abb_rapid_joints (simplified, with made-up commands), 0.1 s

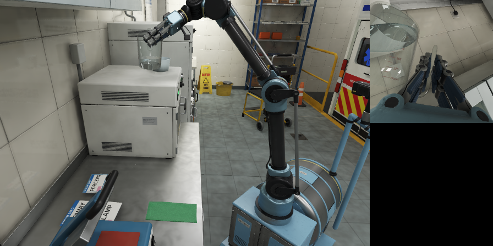R joints 63 12 41 52 54 -26, 695 -496 627, 82 -23 -51, 52 66 54, 9. Camera 1305 378 724, -62 -66 -42, -73 68 2
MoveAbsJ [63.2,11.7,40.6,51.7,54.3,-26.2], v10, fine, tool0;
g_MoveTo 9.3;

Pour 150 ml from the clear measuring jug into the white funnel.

MoveAbsJ [68.3,13.7,40.4,55.6,54.7,-23.7], v400, fine, tool0;
g_MoveTo 0.0;
